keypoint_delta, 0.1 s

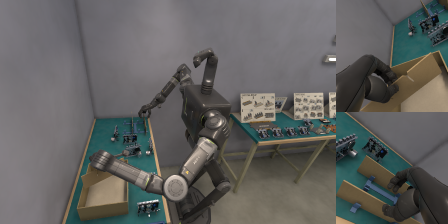R -145 779 1236, -15 99 -3, -97 -15 -18, 36, tips 15 21 124, 23 72 125, 6 72 125, -10 40 66, -22 39 60. L -278 696 605, -8 99 14, 51 16 -85, 0, tips 15 -39 123, 23 -51 125, 6 -49 126, -10 -43 56, -22 -41 51. Base. Camera 1686, 4 50 87, 100 -8 0

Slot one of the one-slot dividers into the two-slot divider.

R502506500494499499504501501t500504500i500496500m500496500r500500500l500500500 L500501500500499500501499500t503462478i496519489m497522485r500501500l501501501 B500500500
